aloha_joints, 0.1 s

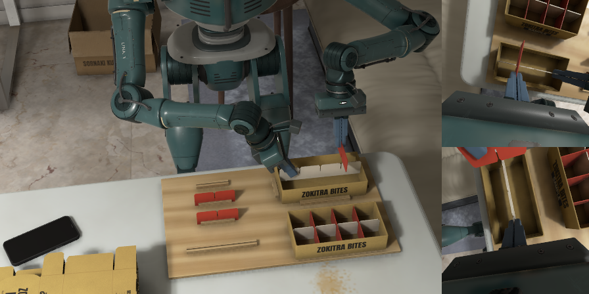R joints 49 7 -62 84 -119 76 -29, 443 111 68, 0 51 -86, 100 0 0, 1. L joints 40 54 -47 127 -128 94 56, 417 232 122, 31 -1 -95, 1 -100 1, 0. Torso joints 356. Base. Camera 1681 -139 1301, -74 5 -67, 11 99 -4
[0.695, 0.950, -0.821, 2.208, -2.232, 1.645, 0.984, 0.00, 0.856, 0.121, -1.081, 1.466, -2.081, 1.318, -0.503, 0.01, 0.356, 0.000, 0.000, 0.000]

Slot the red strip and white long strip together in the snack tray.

[0.677, 0.955, -0.827, 2.209, -2.254, 1.622, 0.986, 0.00, 0.845, 0.123, -1.084, 1.460, -2.083, 1.301, -0.515, 0.00, 0.356, 0.000, 0.000, 0.000]
